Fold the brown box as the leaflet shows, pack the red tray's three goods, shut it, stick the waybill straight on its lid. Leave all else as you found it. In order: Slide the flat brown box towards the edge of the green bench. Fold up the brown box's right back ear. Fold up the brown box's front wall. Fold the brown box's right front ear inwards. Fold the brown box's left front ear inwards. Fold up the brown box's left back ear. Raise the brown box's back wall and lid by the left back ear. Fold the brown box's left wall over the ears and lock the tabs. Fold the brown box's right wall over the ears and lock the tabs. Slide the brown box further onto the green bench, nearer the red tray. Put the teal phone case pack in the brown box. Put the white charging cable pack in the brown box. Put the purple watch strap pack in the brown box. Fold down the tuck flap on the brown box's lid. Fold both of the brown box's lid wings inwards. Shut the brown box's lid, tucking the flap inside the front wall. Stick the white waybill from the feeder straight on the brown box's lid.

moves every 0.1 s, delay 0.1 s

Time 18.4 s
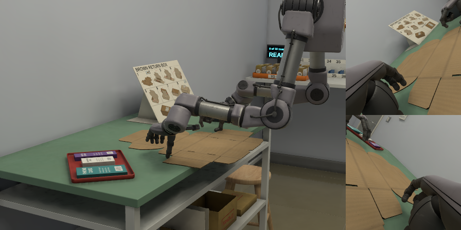C512 R540623788463593491410462479036t515512615i524582616m505543574r489540566l473538560e652577766 L492620696486593534536537415073t515497624i524409626m505409625r485409622l463411609e584576640

hold
R502500499t501496501 L501500500
R499486500 L498487501
R496472501500500499500 L495474502500500501500t500503500
R495474502t500501500 L494476502t499499500
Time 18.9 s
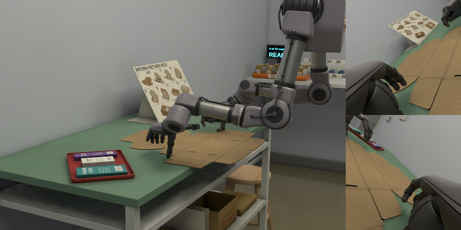C512 R540619788464593491410463479040t516508615i524582616m505543574r489540566l473538560e651577766 L492616696486593534537537415076t516501624i524409626m505409625r485409622l463411609e583576639

R497489502t499503499 L497490501t499497501
hold
Lt500498500
hold
R498500500 L499500500t500499500 B499501499
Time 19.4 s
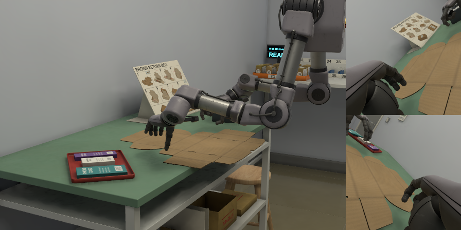C512 R539615789464593492409463479037t515510614i524582616m505543574r489540566l473538560e651577766 L491612696485593534536537414074t515498624i524409626m505409625r485409622l463411609e583576639

R497500501 L499500501500499500500 B498502498
R496500502 L497500501 B496503497
R494500503 L496500502500499500500 B495503496
R492500504500499500500 L495500502500499500500 B493504495
R491500504 L495500502 B492506494
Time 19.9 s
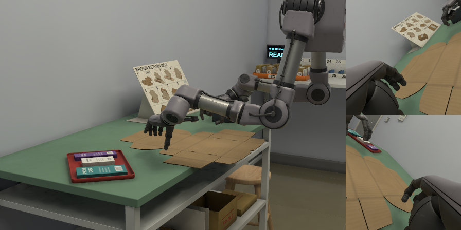C512 R539615789464593492409463480037t515510614i524582616m505543574r489540566l473538560e650578765 L491612697485593534536537415073t515497625i524409626m505409625r485409622l463411609e582576639

R489500505500498500500 L494500502500499500500 B491507493
R488501504 L493500502500498500500 B490507492
R486500507500498500500 L492500504500498500500 B489508492
R487500507 L492500504500498500500 B488509491
R485500507500498500500 L491500503500498500500 B487509490
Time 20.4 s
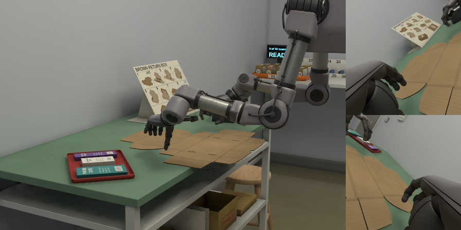C512 R539615789464593491409463479037t515510614i524582616m505543574r489540566l473538560e649578763 L491612697485593534536537415073t515497625i524409626m505409625r485409622l463411609e582575638

R484500506500498500500 L490499503500498500500 B486509489
R483500508500498500500 L491500505500498500500 B486510489
R484500508500498500500 L491500504500498500500 B486510490
R483500507500498500500 L490500503500498500500 B486510490
R484499508500498500500 L490500504500498500500 B486510490
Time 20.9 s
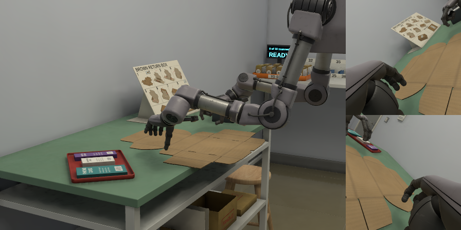C512 R539615789464593491409463479037t515510614i524582616m505543574r489540566l473538560e647577759 L490612697485593534536537415073t515497625i524409626m505409625r485409622l463411609e581574636

R485500507500498500500 L491500504500498500500 B487509489
R485500507500498500500 L491500504500498500500 B487509490
R485500507500498500500 L492500504500498500500 B488509490
R487500506500498500500 L493500503500498500500 B488508491
R488500505 L492499503500498501500 B490507492
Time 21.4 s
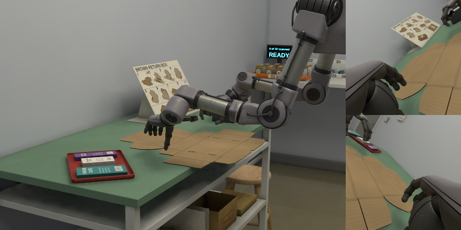C512 R539615789465593491409463479037t515510614i524582616m505543574r489540566l473538560e645575756 L491612697486593534536537414073t515497625i524409626m505409625r485409622l463411609e581574634

R489499506500499500500 L493500503 B491506493
R491500505 L495501502500499500500 B492506494
R492500504500499500500 L495500501500499500500 B493505495
R494500502 L497500502 B495504496
R496500502 B496502498
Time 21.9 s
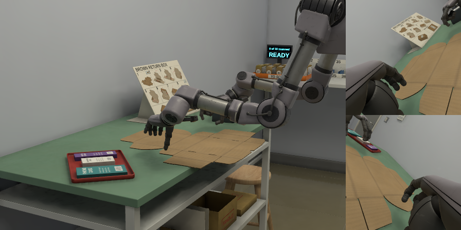C512 R539615789464593491409463480037t515510614i524582616m505543574r489540566l473538560e643573754 L491612697485593534536537414073t515497625i524409626m505409625r485409622l463411609e580573633

L498499501
hold
R500500500
hold
hold
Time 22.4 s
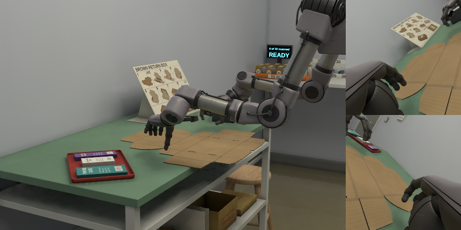C512 R539615789464593491409463480037t515510614i524582616m505543574r489540566l473538560e643573754 L491612697485593534536537414073t515497625i524409626m505409625r485409622l463411609e580573633

hold
R498501497499493500500 L508502504497507500500t500502500i500498500m500498500r500498500l499497499
R496503495498487499500 L516503508494513500500l499496499
R495503495498483499500 L520503511492516500500t500504500i500496500m500496500r500496500l499495498
R496503494498483499500 L521504510492517500500t500502500i500498500m500498500r500498500l499497499
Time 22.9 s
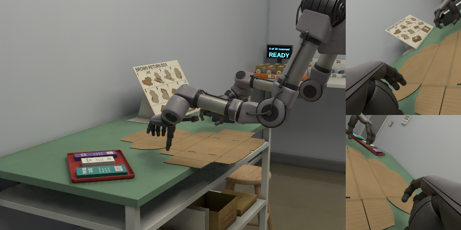C512 R538615787466593486412464470037t515510614i524582616m505543574r489540566l473538560e639571758 L495613699489595531525532409076t515499625i525408626m505407625r485408622l463409608e580572636

R496503493498483500500 L520504509492517500500t500505500i500496500m500496500r500495500l499496498
R496503493498483500500 L521504509492517500500t500502500i500498500m500498500r500498500
R495502494498483499500 L520504511492516500500t500505500i500495500m500495500r500495500l499496498
R496502494498484499500 L520504511492516500500t500502500i500498500m500498500r500498500
R497501495498490500500 L521504510492516500500t500504500i500496500m500495500r500495500l499493497
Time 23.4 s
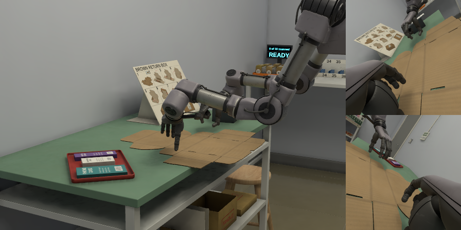C512 R536617783474593474424463446037t515510614i524582616m505543574r489540566l473538560e627563765 L506615704496598519497519402088t515505625i525402626m505402625r485402622l462407607e579571645

R499500498499496500500 L521504510492517500500i500498500m500497500r500498500l499495498
L522505510492517500500t500504499i500496499m500495500r500495500l499494497
L521505510492517500500t500502499m500498500r500498500l499498499
R500500501 L520504510492516500500t500504499i500496499m500496500r500495500l499496498
L520504509493515500500m500497500
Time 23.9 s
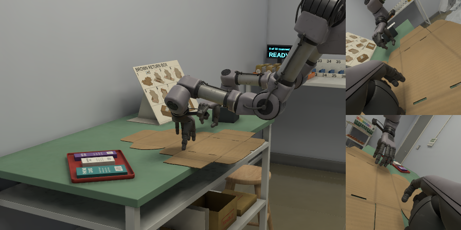C512 R536617782475592471428462442037t515510614i524582616m505543574r489540566l473538560e625561766 L516618708499600506468505405096t515509624i526397625m505397625r484397622l461401605e580569656

L513502506495510500500
L505501502
hold
hold
R500506499 L500506500
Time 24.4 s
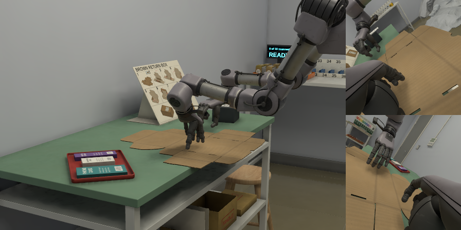C512 R536617782475592471428462442037t515510614i524582616m505543574r489540566l473538560e625561766 L521619710500600500457500410096t515512623i526395624m505394625r484393622l460398603e581568660

R499511498 L499512500
R498514496 L499515500500499499500
R498512497501500500500 L499513500
R499508498 L500509500
L500506499500500500500
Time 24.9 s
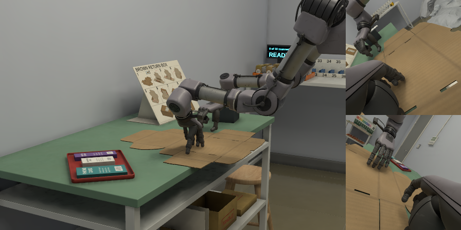C512 R535622781475593471428463442037t515510614i524582616m505543574r489540566l473538560e622560765 L521623710501600501458501409096t515512623i526395624m505394624r484393622l460398603e580567659

Lm500500501
hold
hold
L502507499m500500502
L502510498
L503513497
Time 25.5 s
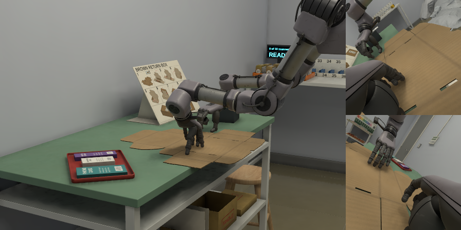C512 R535623781475593471428463442037t515511614i524582616m505543574r489540566l473538560e622560765 L520624710501600502457503410096t515512623i526395624m505393625r484393622l460398603e580567659

L504515497
R501500501
hold
Lm500501502
hold
L504515497m500501503
R500500498 L504516496
R499500496 L505517496
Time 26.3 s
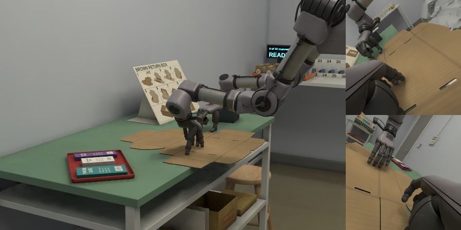C512 R535623781475593472428463442037t515511614i524582616m505543574r489540566l473538560e622560765 L520624710501600503457503410096t515512623i526395624m505393625r484393622l460398603e580568658

R498500495 L505518496
R499500495
R499500494
R498500493t500502500
R502501500t501503500
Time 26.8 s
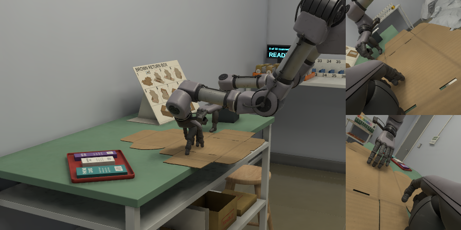C512 R534622780475593472428463441039t514508615i524582616m505543574r489540566l473538560e622561764 L520624710501600504457504410096t515513623i526395625m505394625r484393622l460398603e580568658

hold
Rt502504499
hold
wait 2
R501499497t501503499
R501497497 Lt500499500
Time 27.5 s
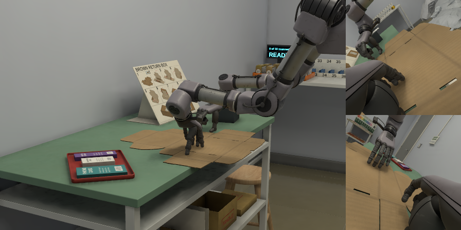C512 R534623780475593472428463441037t515510615i524582616m505543574r489540566l473538560e622561764 L520624710500600504457504410096t515513623i526395624m505394625r484393622l460398603e580568658

R501494496
R501492496
R500490495
R500488495t502503499 Lt500498501
R498485493
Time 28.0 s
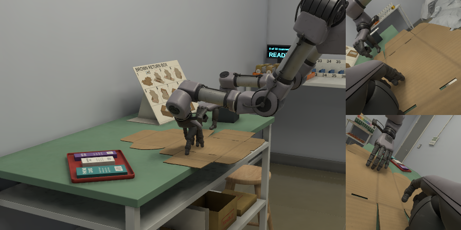C512 R534618780475593472428463441037t514510614i524582616m505543574r489540566l473538560e624562763 L520624710501600504457504410096t515513622i526395624m505394625r484393622l460398603e580568658

R497484491 Lt500497501
R496484488t503503500
R495485486
R494488484 Lm500501502
R493492482 Lt500497501
